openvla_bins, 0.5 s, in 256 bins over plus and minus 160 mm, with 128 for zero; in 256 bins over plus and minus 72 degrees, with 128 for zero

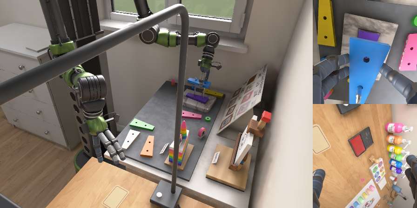R -155 176 740, 35 94 1, 58 -21 -79, 126, tips 0 -75 146, 12 74 147, -12 74 147. L 267 -125 1312, -2 78 63, -42 57 -71, 43, tips 0 30 144, 12 -30 146, -12 -29 146. Base. Camera 835, 0 -81 -59

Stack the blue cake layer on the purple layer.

128 128 128 128 128 128 255 128 128 128 128 128 128 128 128 128 128 133 132 128 128 128 55 128 128 128 128 128 128 128 128 128 128 128 128
